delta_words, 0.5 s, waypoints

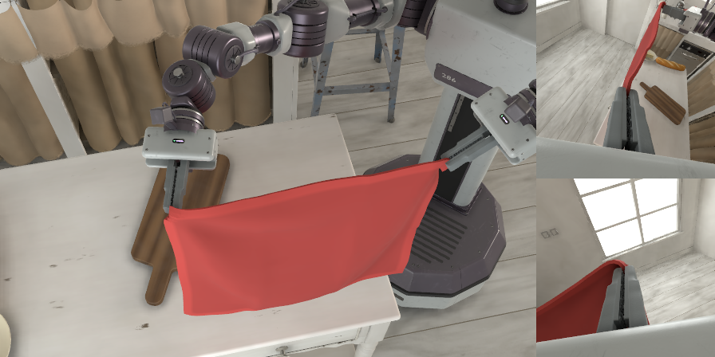R -154 856 465, -7 10 -99, -100 0 7, 2. L 261 856 549, -82 44 -37, -41 0 91, 2. Camera 2175, -1 85 52, 100 1 0

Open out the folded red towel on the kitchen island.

R left 4 down 81 away 26 tipaway 7 cw 1 tipleft 1 close 2 L left 5 down 82 away 25 tipaway 3 cw 5 tipright 5 close 2
